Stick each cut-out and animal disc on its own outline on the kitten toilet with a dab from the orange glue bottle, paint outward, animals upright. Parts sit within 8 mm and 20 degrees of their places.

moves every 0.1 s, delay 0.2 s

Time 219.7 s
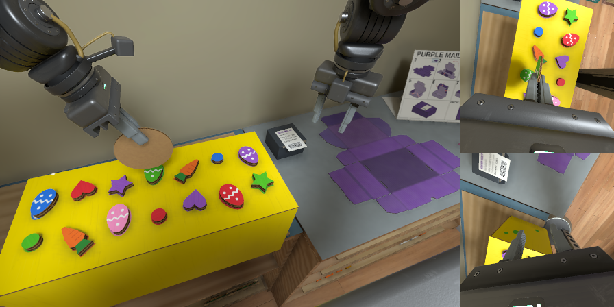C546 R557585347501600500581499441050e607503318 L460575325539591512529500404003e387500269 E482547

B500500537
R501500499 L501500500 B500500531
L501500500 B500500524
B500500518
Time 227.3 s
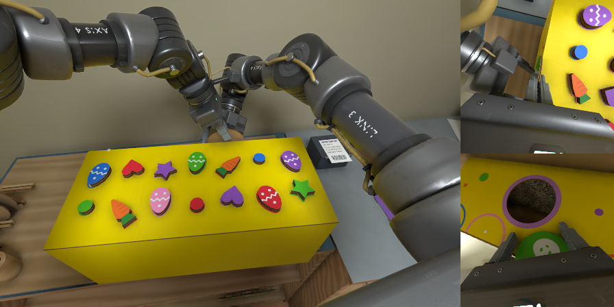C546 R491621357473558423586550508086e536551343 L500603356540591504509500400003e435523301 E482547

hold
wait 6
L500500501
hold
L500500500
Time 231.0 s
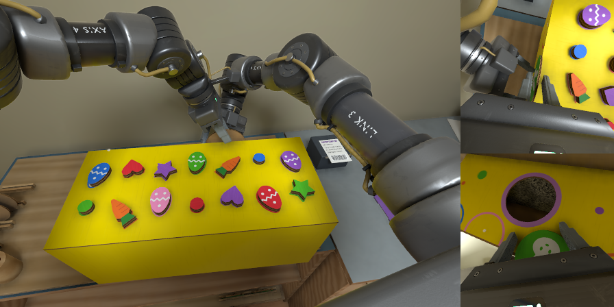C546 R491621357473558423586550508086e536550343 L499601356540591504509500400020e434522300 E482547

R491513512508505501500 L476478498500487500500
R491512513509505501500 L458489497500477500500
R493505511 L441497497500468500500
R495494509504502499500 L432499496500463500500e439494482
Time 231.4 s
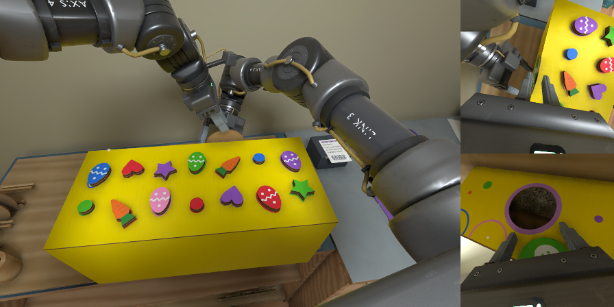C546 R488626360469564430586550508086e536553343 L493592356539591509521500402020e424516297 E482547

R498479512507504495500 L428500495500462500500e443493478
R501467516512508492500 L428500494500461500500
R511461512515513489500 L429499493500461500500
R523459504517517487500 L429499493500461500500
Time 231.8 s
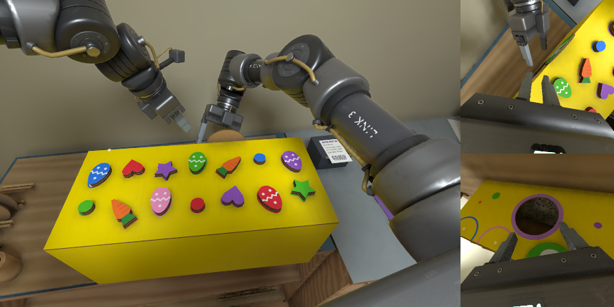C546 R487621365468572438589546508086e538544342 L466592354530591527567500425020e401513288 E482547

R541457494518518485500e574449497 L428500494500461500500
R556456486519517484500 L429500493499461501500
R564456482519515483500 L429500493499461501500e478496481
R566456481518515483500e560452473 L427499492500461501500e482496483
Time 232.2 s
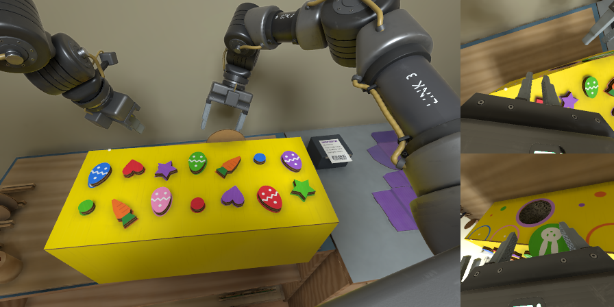C546 R498605366472589464596528495086e564524341 L436592352512591540596499472020e386513279 E482547

R565460480516514483500e547456469 L426500491500461500500e484498485
R564465479513514483500e539460467 L426500491500461500500
R564477478509513487500e539470468 L427500491500461500500
R564488478505512491500e543479468 L427502491499460501500
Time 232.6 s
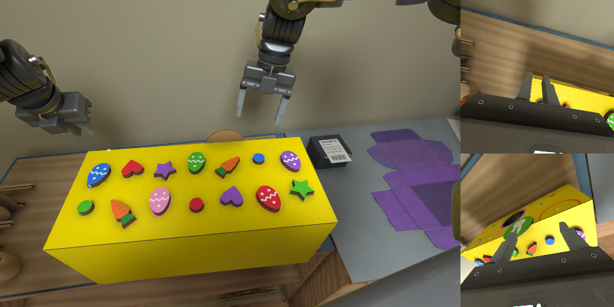C546 R525587358490599493597509479086e586506329 L406592349490591540596499527020e378512273 E482547

R562498478501511496500e547492471 L428511490499460501500
R554501479499510499500 L430522490500461501500
R537506485498507499500 L429539489500461500500
R519509492 L429552489500461500500
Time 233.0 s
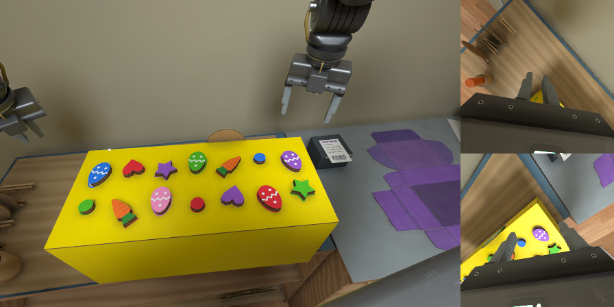C546 R550582350499600501593501463086e605502317 L376595344470591527567500574020e374517272 E482547

R505507498499501499500 L431557490499463500500
R500503500 L437554491499466501500
R500501500 L457538493500476501500
L478521496501486501500
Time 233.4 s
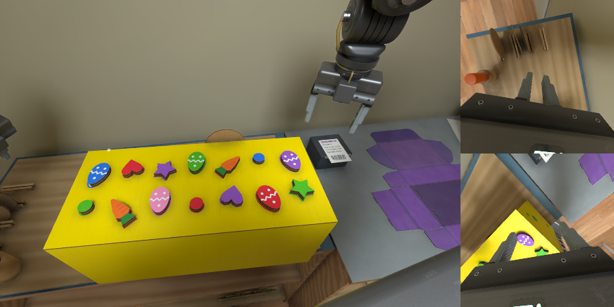C546 R558585346500600501591500459086e611504315 L349614340461592508520500598020e374534278 E482547

L493507499
hold
L500501500500500500500
hold
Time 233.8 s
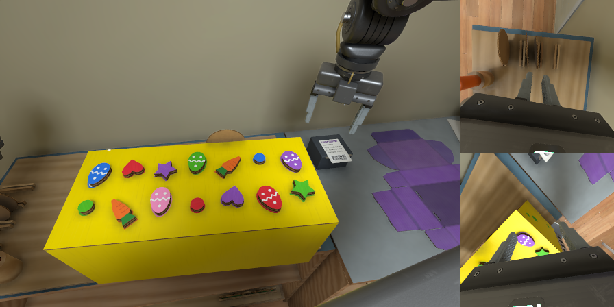C546 R557585346500600500591500459086e610504316 L339622338459591501502500600020e374540281 E482547

hold
B500500505
B500500520
L499500499 B500500538
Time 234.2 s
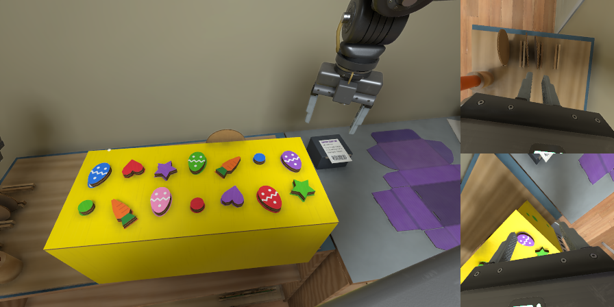C546 R558585346500600500591500459086e610504316 L339623338460591501502500600020e375540280 E482547

R497499500 B500500551
L496502498 B500500551
B500500542
B500500523
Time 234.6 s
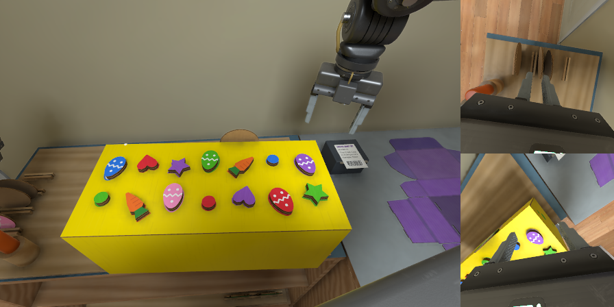C546 R557585346500600500591500459086e608504318 L339623338459591501502500600020e373540278 E482547

R504501499 L504497501
R505501500 L505497503
hold
L499501500
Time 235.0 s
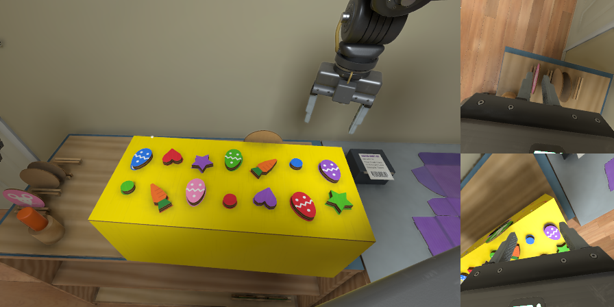C546 R557585346500600500591500459086e610504316 L339623338460591501502500600020e375540281 E482547

hold
hold
hold
hold
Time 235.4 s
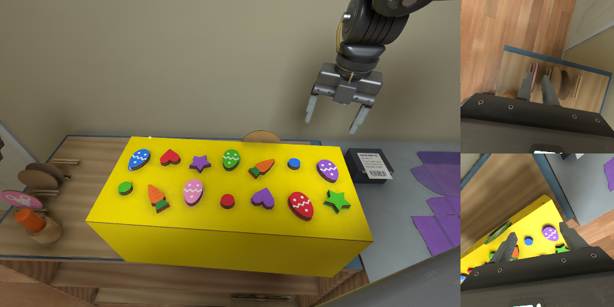C546 R558585346500600500591500459086e610504316 L339623338460591501502500600020e375540281 E482547

L501503498500500500508
L500509495
L500519489
L500525486
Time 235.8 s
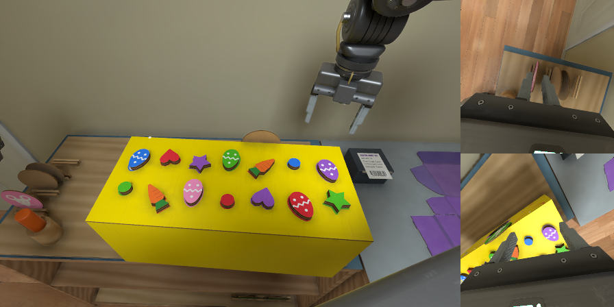C546 R557585346500600500591500459086e610504315 L339623338459591501502500600028e373540280 E482547

L501523488
L501515493
L501506497
hold
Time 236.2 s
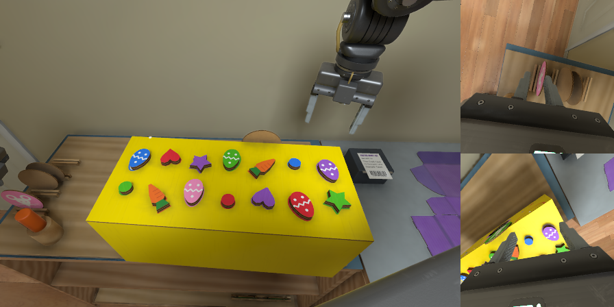C546 R558585346500600500591500459086e610504316 L340632333460591501502500600028e370544277 E482547

hold
hold
L500501507500501501500
L500504515
L501511518500502500500
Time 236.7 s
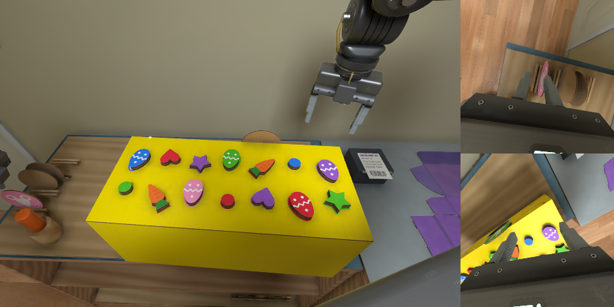C546 R558585346500600500591500459086e610504316 L340633333459591501502500600028e370545278 E482547

L501518515
L500525508
L500526503
L499520500
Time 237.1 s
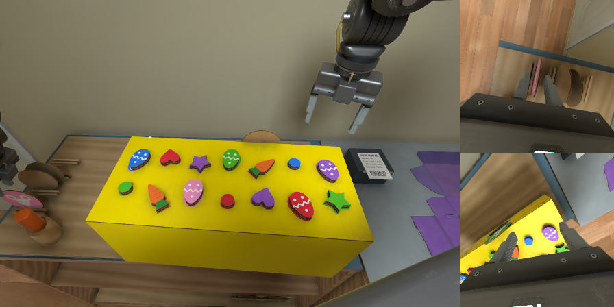C546 R557585346500600500591500459086e610504315 L340638339459591502504500600028e376551283 E482547

L500512500
L500505500
hold
Le500504500
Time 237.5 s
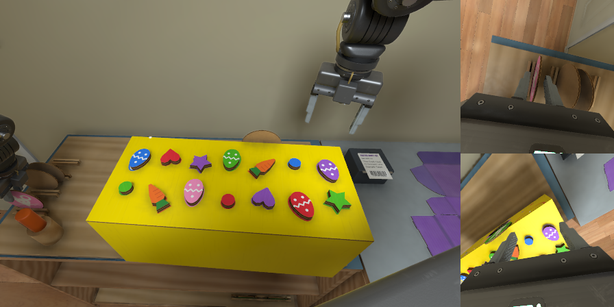C546 R558585346500600500591500459086e610504316 L340646339459591502504500600028e377556284 E482547

L500499500500500500472
hold
hold
hold
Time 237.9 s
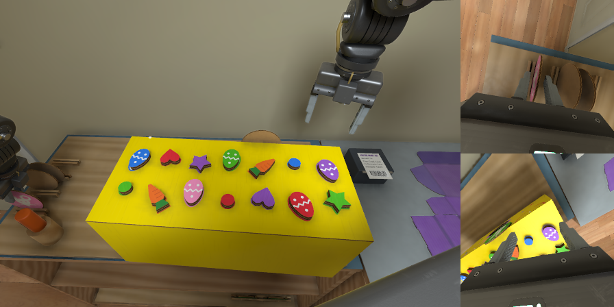C546 R558585346500600500591500459086e610504316 L340646339459591502504500600028e377556284 E482547

hold
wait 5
L501500500
hold
hold
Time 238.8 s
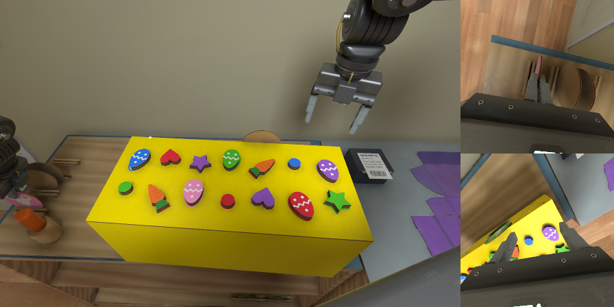C546 R557585346500600500591500459086e610504316 L340646340459591502504500600003e377556284 E482547

hold
R496500501500500501500 L500495500
R490500503499499502500 L499487500
R474500507496496506500 L499471500
R456500512494494509500 L502457500499502500500
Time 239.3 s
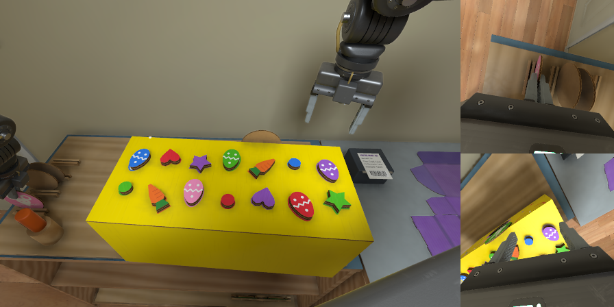C546 R556585347499600500591501459086e609504316 L340645340459591502504500600003e376555284 E482547

R442499516493493511500 L513445503499509500500
R436499518492492512500e461504524 L528442506499517500500
R433499519492491513500e457506524 L546439510500529500500
R433500518491491514500e454510524 L561439513500538499500
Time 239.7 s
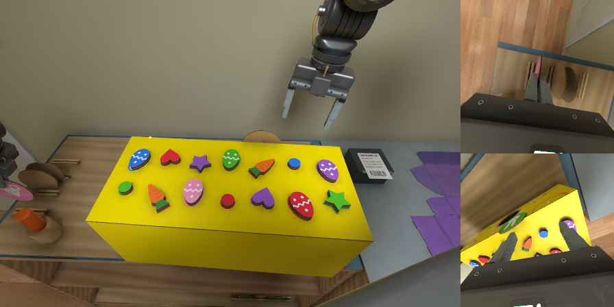C546 R538585352487599491594509467086e596505325 L343626340459591505512500599003e373540280 E482547

R433506518491490513500 L571438515500544499500
R433514519491490513500 L574439515499546500500
R433528519491490513500 L574440515499546500500e514454488
R433539519490489512500 L575441515499546499500e518455490
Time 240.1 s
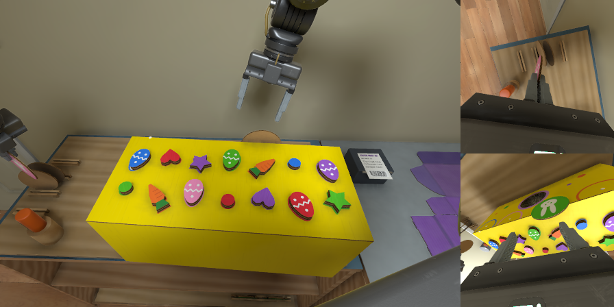C546 R511586360473593476595522478086e575511335 L368602346467591525561500579003e372521273 E482547

R437546518490489512500 L575442514499546499500e520461493
R442549516490489512500 L577445513499547499500
R458549509490490511500 L575459511500546499500
R474549501491491511500 L577473511500547499500
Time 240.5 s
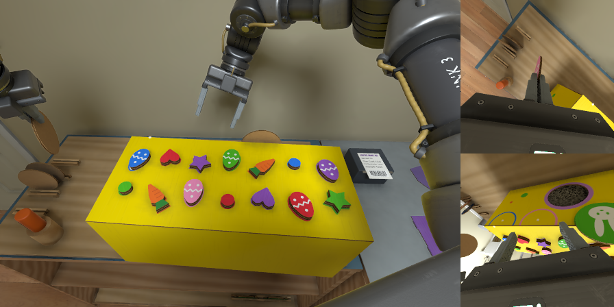C546 R485602367463583458593535488086e547530342 L397578351488591539596501527003e380505269 E482547

R490546496492493510500 L576489511500546499500
R498542493492495509500 L577496511500546499500
R501530494494497506500 L577500510500546499500
R500517496 L574501508500546500500
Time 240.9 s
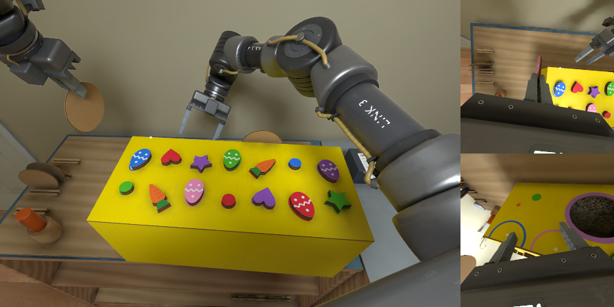C546 R475621367459571443588547494086e535552343 L428568355514591538593501464003e390503275 E482547

R499506498 L573502507500546500500
R500501498500500500500 L571506506500545499500
L572520506500545499500
L568535506500543500500
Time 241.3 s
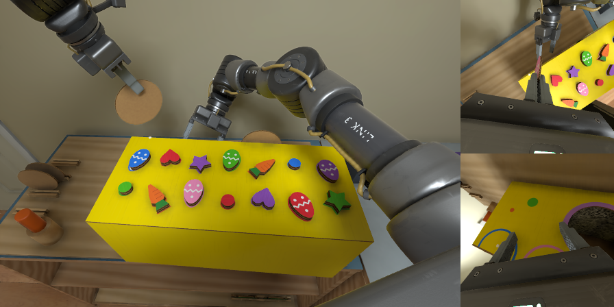C546 R475627365457566439586550493086e535556342 L458569359534592521553500415003e409504287 E482547

R500501501 L554549505500535500500
L538556504500526499500
L519558501501514499500
L505553500
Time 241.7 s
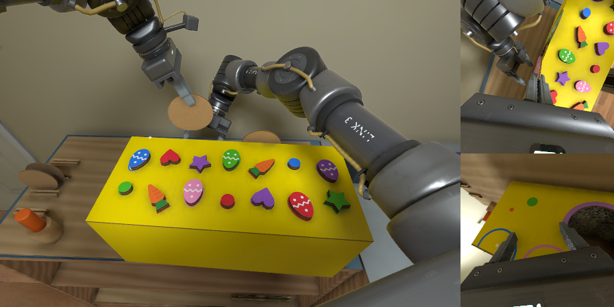C546 R475627365457566439586550493086e534556342 L482584360540592499500499400003e431516298 E482547

L499537499
L498521500
L500507500
hold
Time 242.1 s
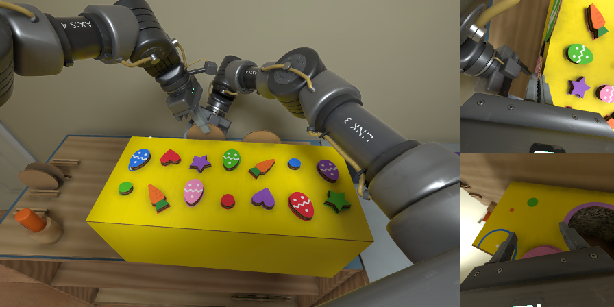C546 R475627365457566439586550493086e535556342 L486603361541591497492500400003e432525301 E482547

L500500499
hold
hold
hold
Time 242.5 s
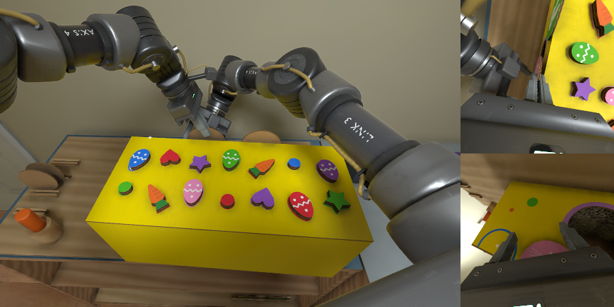C546 R475627365457566439586550493086e534556342 L486604361540591497492500400003e431526301 E482547

L501497500
L501495499
L501494497
L501496495
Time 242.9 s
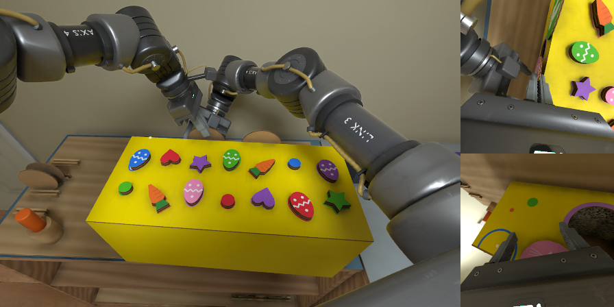C546 R475627365457566439586550493086e534556342 L486603361540591497492500400003e431525301 E482547

L501497493
L500499491
L499500493
L499500495
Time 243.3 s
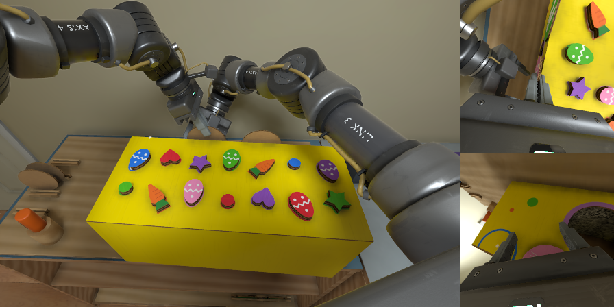C546 R475627365457566439586550493086e534556342 L486602359540591497492500400003e429523300 E482547

hold
hold
hold
hold
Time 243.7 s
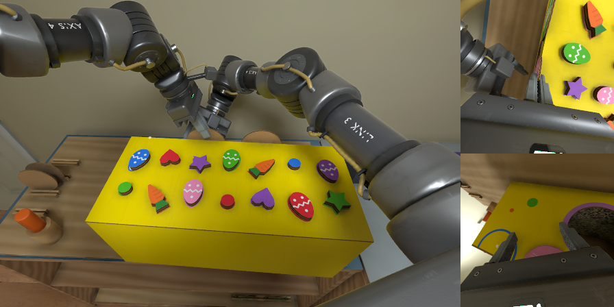C546 R475627365457566439586550493086e534556342 L486602357540591497492501400003e428523300 E482547

hold
R500498498 L500500500
R501496496499499500500 L500500503
R503493493496497501500
R505491491494496501500
R506490490493496500500 L500501500
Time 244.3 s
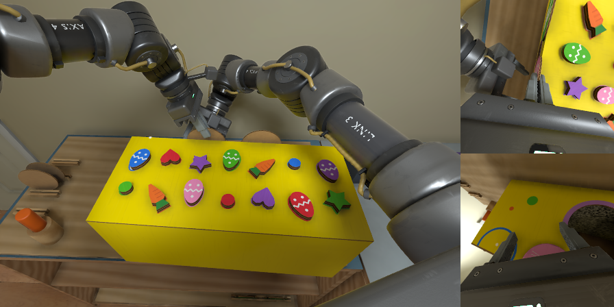C546 R475626364458565437586550494086e535556343 L486602359540591497492500400003e429523301 E482547

R506489490494496500500 L500500498
R504491491495497500500
R502494494
hold
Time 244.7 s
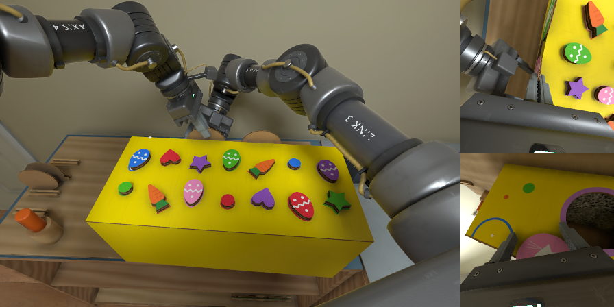C546 R478622360461559429586550494086e535555343 L486602358540591497492500400003e429523300 E482547

R500499500499500500500
R500500500
hold
hold
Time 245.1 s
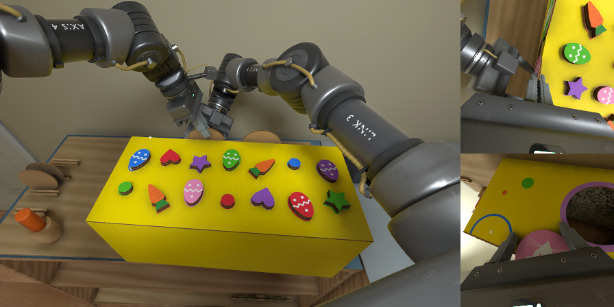C546 R478621360461558428587550493086e535555342 L486602358540591497492500400003e429523300 E482547

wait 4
L500500500
L500500501
L500500500
L500500498
hold
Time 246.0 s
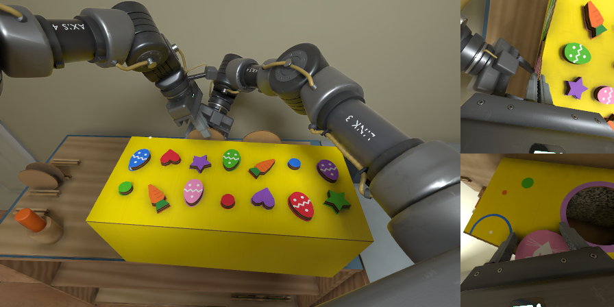C546 R478621360461558428586550493086e535555343 L486602358540591497492500400003e429523301 E482547

hold
hold
hold
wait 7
L500499500500500500517
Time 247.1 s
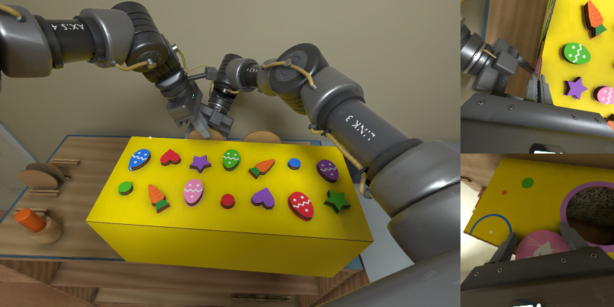C546 R478621360461558428586550493086e535555343 L486602358540592497492500400003e429523300 E482547

hold
hold
hold
hold
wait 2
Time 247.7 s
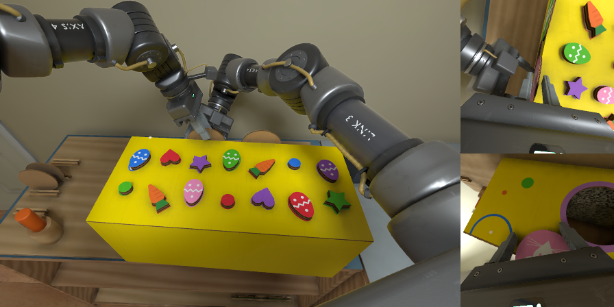C546 R478621360461558428586550493086e535555343 L486602358540591497492500400020e429523300 E482547

hold
R497506505504502500500 L500494499
R494511511507504500500 L499486499
R493514514508505500500 L496469498500499500500
R494512513508504499500 L490457494500497501500
R502506509507503499500 L475457483500493503500
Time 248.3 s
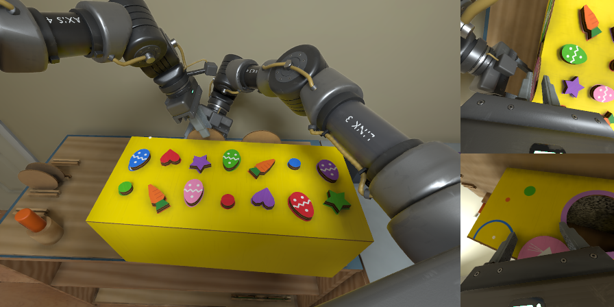C546 R476625363458563435586550493086e534556342 L486596357540591497493500400020e429519299 E482547

R514495507506501498500 L459468472499490505500
R536482510510501494500 L445483464499487506500
R555472515516501491500 L440494461499485507500
R569465516520501490500 L438500459499484507500
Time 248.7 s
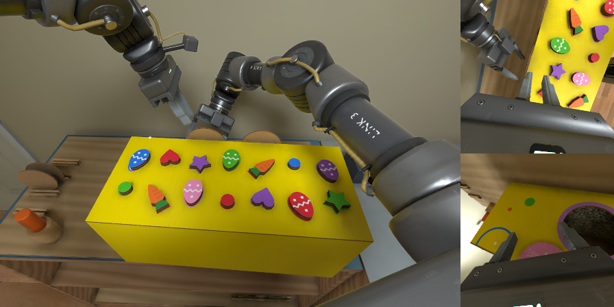C546 R482624367459571443588547496086e541549344 L471583348535594502506500400020e414506290 E482547

R575463514522500490500e562443493 L439500458498485508500
R577462512524499490500e565454488 L438500457498485508500
R576462512525498490500e567465484 L437501458497484508500
R575466511525496491500e567471479 L438501458497484507500
